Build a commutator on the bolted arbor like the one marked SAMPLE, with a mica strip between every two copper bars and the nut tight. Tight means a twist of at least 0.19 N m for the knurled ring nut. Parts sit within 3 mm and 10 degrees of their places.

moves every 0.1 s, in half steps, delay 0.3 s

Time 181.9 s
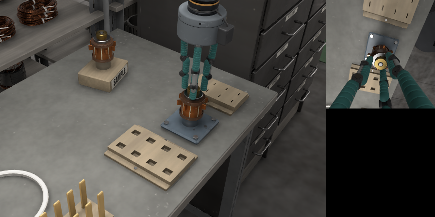C538 R526643451500600500595500532037e572534438

R501500502500476500500
R501500502500452500500
R500500500500438500500
R501500502500444500500
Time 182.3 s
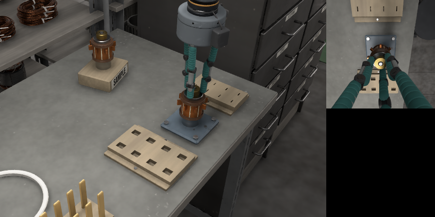C538 R525643451500600500599500515030e571534437

R501500502500458500500
R501500502500476500500
hold
hold
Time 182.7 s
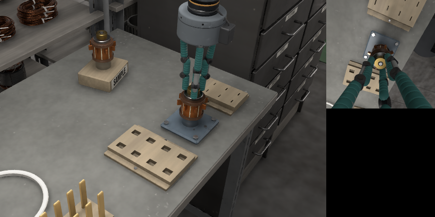C538 R525643451500600500586500551029e572534438

R501500502500522500500
R501500502500550500500
R501500502500584500500
R500500500500488500500
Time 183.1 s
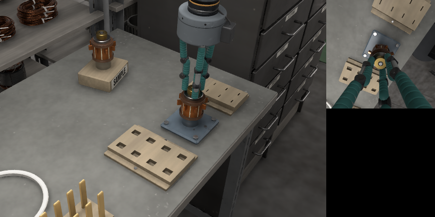C538 R525643451500600500584500555029e572534438

hold
hold
hold
hold
